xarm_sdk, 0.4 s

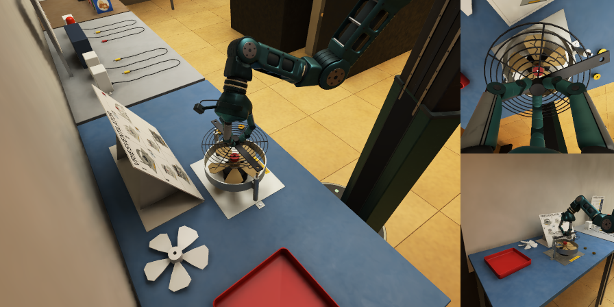R 523 140 176, 0 0 -100, -43 -90 0, 21, tips 0 -19 152, 17 10 152, -16 9 152. Base. Camera 546 717 717, -1 -69 -72, -100 5 -4
arm.set_servo_cartesian([523.3, 139.8, 176.0, -180.0, -0.2, -25.5])
arm.set_gripper_position(123)
arm.move_thumb(0.0, -19.1, 151.8)
arm.move_index(16.6, 9.6, 151.8)
arm.move_middle(-16.1, 9.3, 152.0)
base.move(0.0, 0.0, 0.0)

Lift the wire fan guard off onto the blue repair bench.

arm.set_servo_cartesian([467.1, 192.6, 184.4, -179.9, -0.3, -15.1])
arm.set_gripper_position(35)
arm.move_thumb(0.0, 0.7, 141.9)
arm.move_index(-8.3, -5.4, 135.8)
arm.move_middle(9.8, -4.6, 135.2)
base.move(0.1, 0.0, 0.0)
